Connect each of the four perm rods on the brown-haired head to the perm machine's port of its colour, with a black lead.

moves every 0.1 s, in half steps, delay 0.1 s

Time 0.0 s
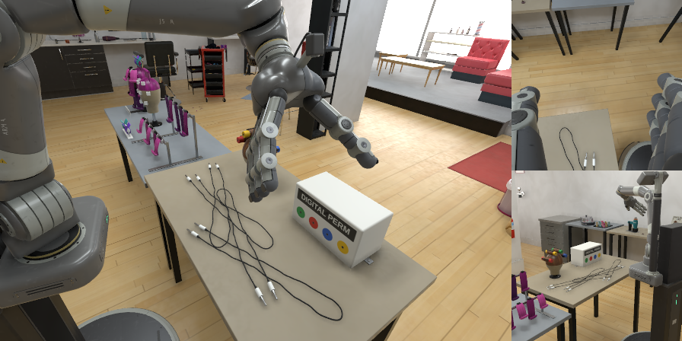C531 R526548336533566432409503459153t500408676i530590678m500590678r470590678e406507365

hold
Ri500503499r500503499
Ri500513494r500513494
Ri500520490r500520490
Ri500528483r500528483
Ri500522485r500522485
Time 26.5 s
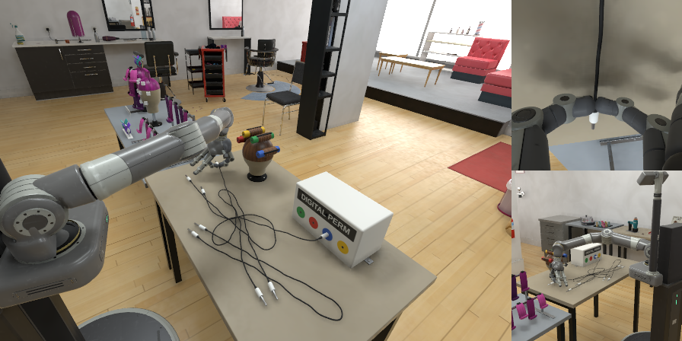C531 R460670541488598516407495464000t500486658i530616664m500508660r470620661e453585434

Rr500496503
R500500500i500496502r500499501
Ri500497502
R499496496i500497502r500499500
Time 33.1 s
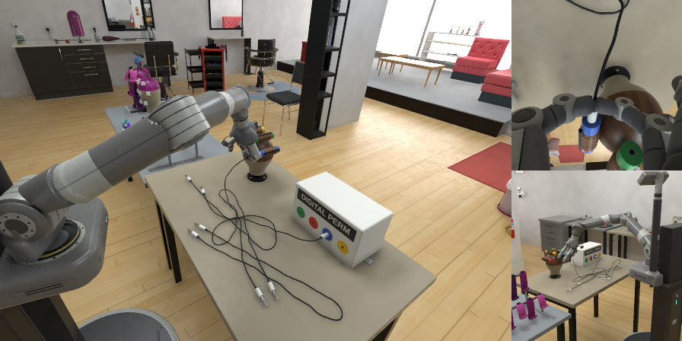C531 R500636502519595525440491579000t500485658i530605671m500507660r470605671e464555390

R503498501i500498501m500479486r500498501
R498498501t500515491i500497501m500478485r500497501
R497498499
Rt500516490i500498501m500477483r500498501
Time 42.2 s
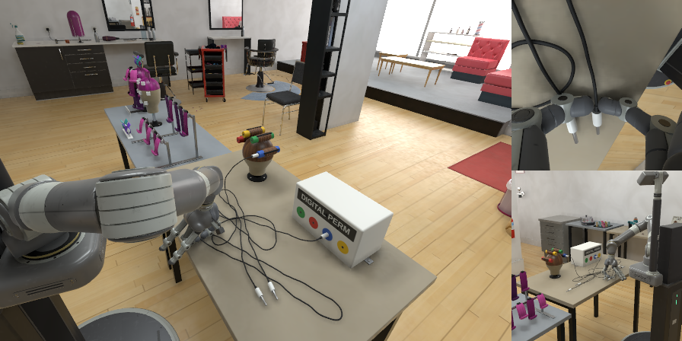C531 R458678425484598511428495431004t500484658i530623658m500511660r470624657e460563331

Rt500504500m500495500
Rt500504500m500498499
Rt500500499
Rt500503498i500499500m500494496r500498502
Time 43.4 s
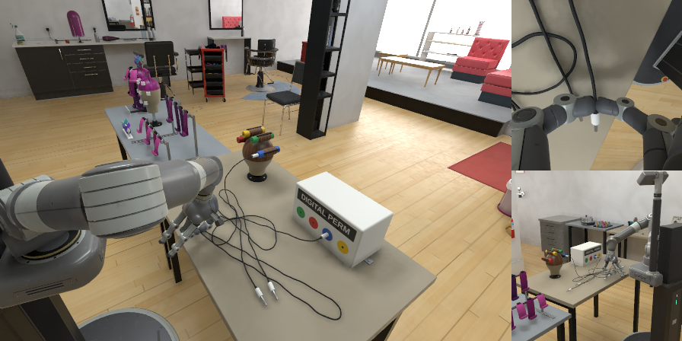C531 R457669425483598510428495431000t500486657i530620661m500508660r470618663e457558329

Ri500498502r500498501
Ri500498501r500497502
hold
Ri500501499
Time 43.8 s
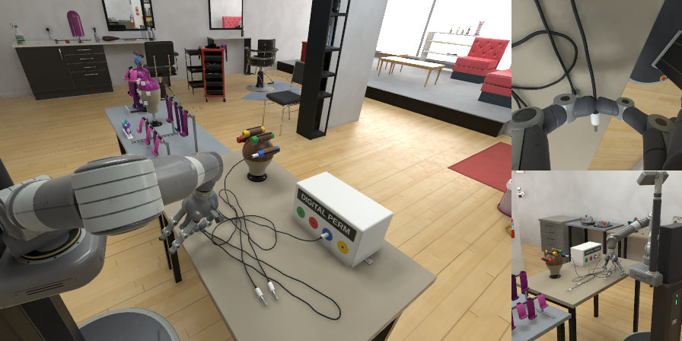C531 R457666425483598510428495431000t500486657i530615665m500508660r470615664e456557329

R509492497i500501500
R528478490
R548466486499510496500i500498501
R563458480499528490500i500503498
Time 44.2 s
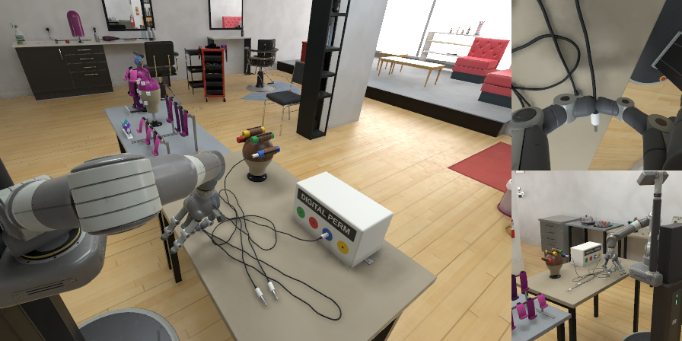C531 R460664424483598510428495431000t500486657i530616665m500508660r470614665e455556328

R567460481499540484500e467466484
R566464482499546479500i500500499e466464488
R562472485500548475500i500499500e466460493
R557476487503548472500r500501500e465460497
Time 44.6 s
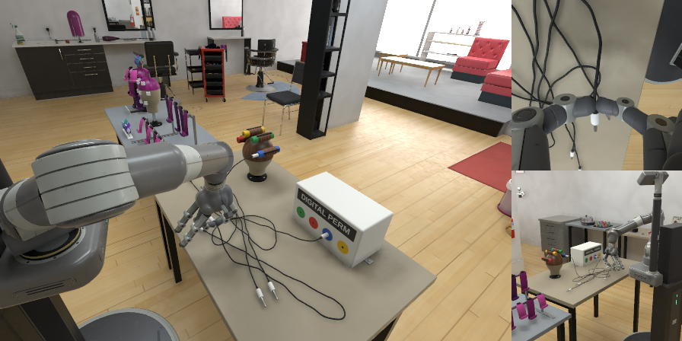C531 R475656420497599512412503453000t500486657i530617664m500508660r470614665e448549325

R555478487507548472500i500501500r500501499e468464498
R557480489510546473500i500501500r500501499e472470499
R557484489512546475500r500501499e478478499
R559484488516548478500i500501499e485486499
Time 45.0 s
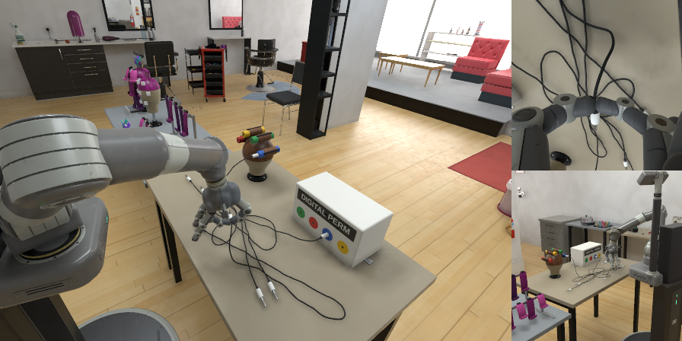C531 R488651417522597513403523488000t500486657i530617664m500508660r470615665e442541325

R564484489518550485500i500502498r500502499e494498496
R568488489521550493500e506512492
R573492492523548500500i500500499e516524490
R576498493523548507500i500499500e526536491
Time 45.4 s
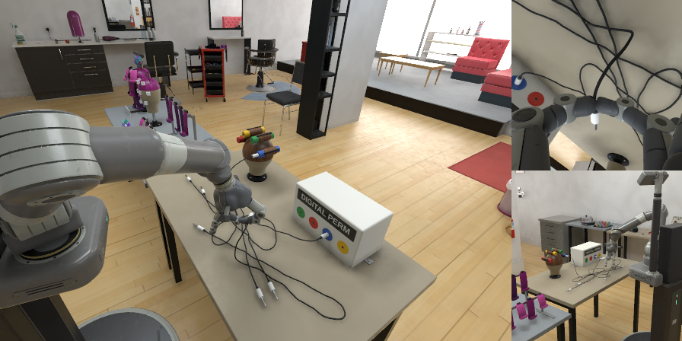C531 R503647415538592514410533528000t500486657i530618663m500508660r470617663e440541324

R579504496522546516500r500500499e537546498
R580510500520544523500r500501499e544552506
R580520504520542527500r500500499e553558518
R580534511516542528500e560566528
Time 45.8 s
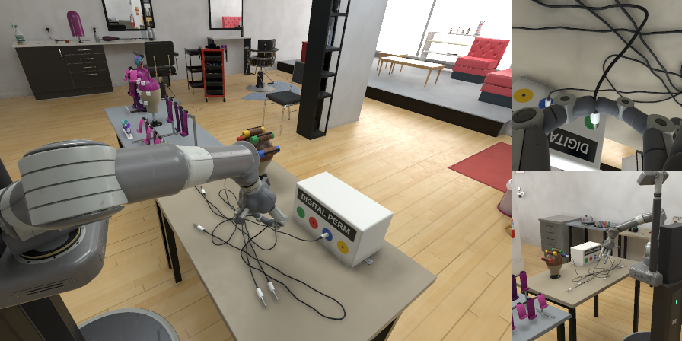C531 R520648414533593517423515562000t500486657i530617663m500508660r470617663e448551323

R570550518515542525500
R554566528513538519500
R540562531508526512500
R533544529503512503500
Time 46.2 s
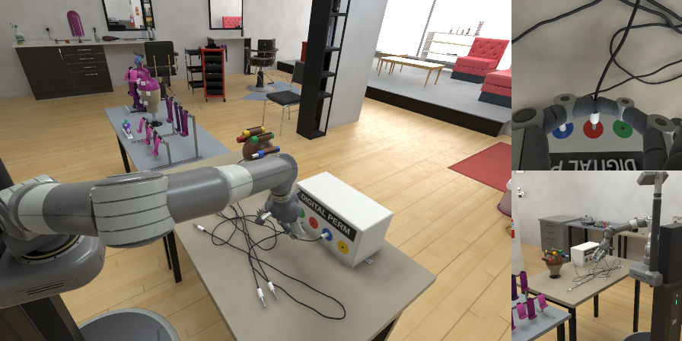C531 R535659418519596520446493584000t500486657i530617663m500508660r470617663e461565331

R522524522
hold
hold
Ri500500501r500500501
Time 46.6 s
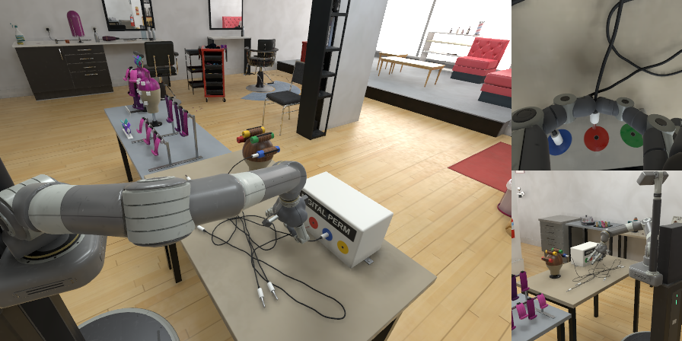C531 R540665423519596521451491587000t500486657i530617663m500508660r470617663e466570336

R500500500i500499502r500499501
R505500502501498497500i500497502r500497502
R511498507506492492500i500497502r500497502
R516496509505492490500i500499500r500498502e500516487
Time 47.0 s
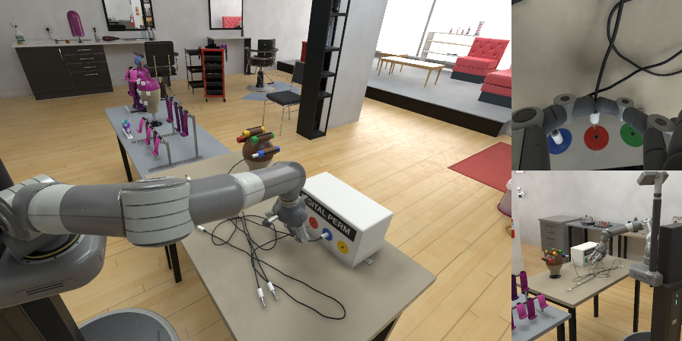C531 R540665423520596521450491586000t500486657i530616664m500508660r470616664e466570336

R513498508502496495500i500499500e503514497
R511500507i500499501
R508500506
R508500506
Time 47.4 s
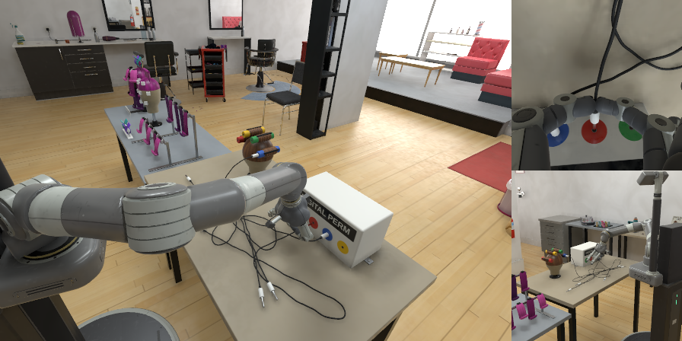C531 R543665425523594524446491584000t500486657i530614665m500508660r470614666e466573335

R509500507
R509500507
R511498507
R510498505
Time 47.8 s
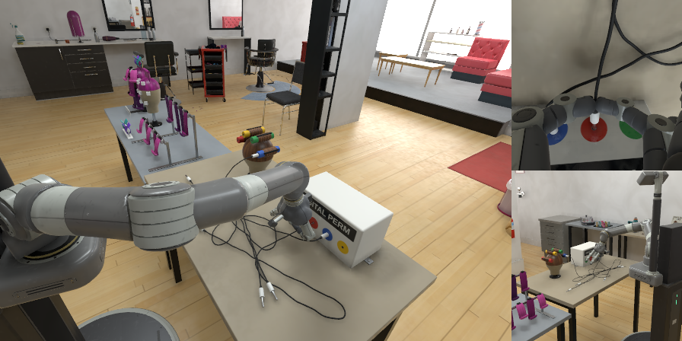C531 R545665426523594524446491584000t500486657i530614666m500508660r470614666e467574337

R503500503
hold
hold
hold
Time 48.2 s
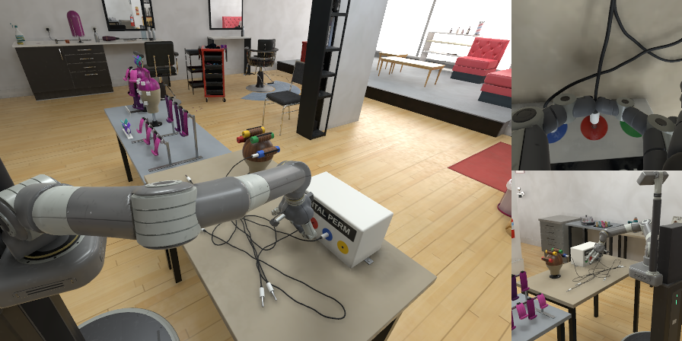C531 R546665427523594524446491584000t500486657i530614666m500508660r470614666e468574339

R503500503
R506498504
R508498506
R509498507
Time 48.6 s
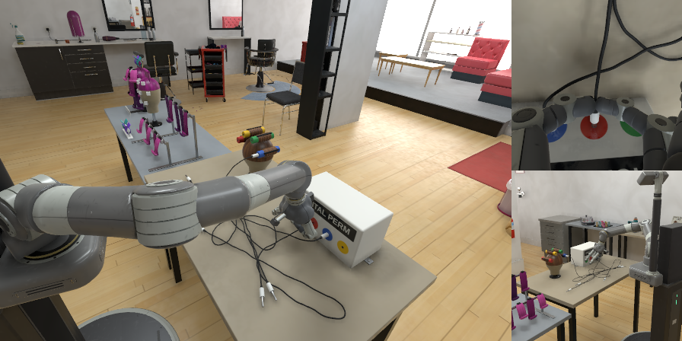C531 R547665427523594524446491584000t500486657i530614666m500508660r470614666e468574339

R511500507i500501499r500501499
R511500507
R511500507i500502498r500502498
R511500507
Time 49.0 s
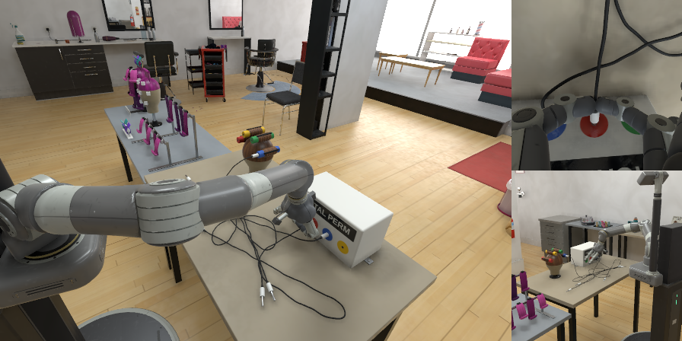C531 R548665428522594524447491584000t500486657i530614665m500508660r470614665e469575341

R511500509i500502499r500502499
R512498511i500502499r500502499
R511498509
hold
